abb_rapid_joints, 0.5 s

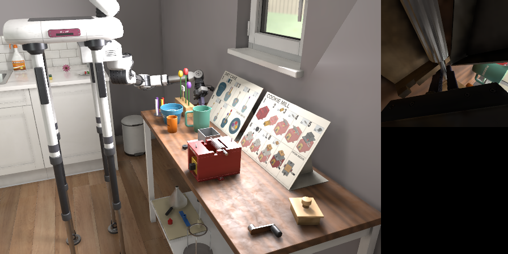R joints -61 68 82 89 71 89 -35, 734 16 31, -17 -65 -74, 21 -76 62, 11. Torso joints 674. Base. Camera -55 -1776 716, 34 86 -39, 93 -37 -1
MoveAbsJ [-61.4,68.0,81.6,88.5,70.7,89.1,-34.9], vmax, fine, tool0;
g_MoveTo 11.3;
Set_torso [674.1];
Set_base [0.0,0.0,0.0];

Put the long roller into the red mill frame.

MoveAbsJ [-61.3,73.7,77.1,92.1,67.1,90.7,-48.3], vmax, fine, tool0;
g_MoveTo 0.1;
Set_base [0.0,0.1,0.0];
